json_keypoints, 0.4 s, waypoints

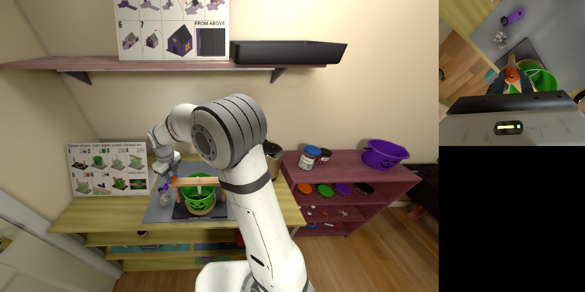R 453 339 209, -1 -1 -100, 83 -56 0, 31. Base. Camera 10 146 728, 79 -3 -61, -4 -100 0
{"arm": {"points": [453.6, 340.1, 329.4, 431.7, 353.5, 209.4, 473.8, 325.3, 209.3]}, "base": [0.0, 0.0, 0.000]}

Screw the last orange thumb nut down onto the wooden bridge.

{"arm": {"points": [452.7, 340.3, 329.8, 426.9, 355.8, 209.8, 477.3, 322.2, 209.8]}, "base": [0.3, 0.0, 0.000]}
